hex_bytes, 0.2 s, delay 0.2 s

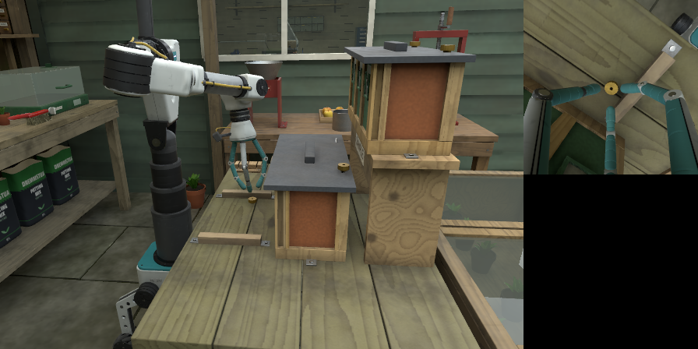R -45 445 1065, 11 99 -12, 6 12 99, 37, tips 0 -25 199, 21 12 200, -22 12 200. Base. Camera 500, -1 36 93, 100 2 0

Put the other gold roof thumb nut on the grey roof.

7FD7FF8F6800800800C96800800800800800800800800800800800800
